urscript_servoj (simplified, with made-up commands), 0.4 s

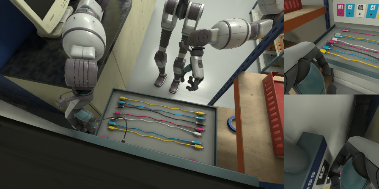R joints 78 11 -64 55 40 -76 129, 956 -5 1001, 36 53 -76, 27 -84 -46, 0, tips 17 43 132, 27 71 137, 9 56 78. L joints 7 45 -35 129 -10 -83 115, 491 239 845, 38 -25 -89, -57 -82 -1, 17, tips 24 -32 133, 25 -84 135, 9 -55 93. Torso joints 554. Base. Camera 947 270 1539, -38 -28 -88, -48 88 -7
right: servoj([1.3613, 0.1972, -1.1240, 0.9661, 0.6895, -1.3207, 2.2476])
right: rq_move(255)
right: set_thumb([0.017, 0.043, 0.132])
right: set_index([0.027, 0.071, 0.137])
right: set_middle([0.009, 0.056, 0.078])
left: servoj([0.1268, 0.7875, -0.6037, 2.2579, -0.1662, -1.4494, 2.0000])
left: rq_move(218)
left: set_thumb([0.024, -0.032, 0.133])
left: set_index([0.025, -0.084, 0.135])
left: set_middle([0.009, -0.055, 0.093])
set_torso([0.554])
set_base([0.000, 0.000, 0.0000])

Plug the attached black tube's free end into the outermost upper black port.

right: servoj([1.3767, 0.1587, -1.1215, 0.8910, 0.6944, -1.2923, 2.2153])
right: set_thumb([0.028, 0.069, 0.118])
right: set_index([0.033, 0.044, 0.118])
left: servoj([0.1300, 0.7868, -0.6028, 2.2490, -0.1592, -1.4441, 1.9982])
set_base([0.000, 0.000, 0.0002])
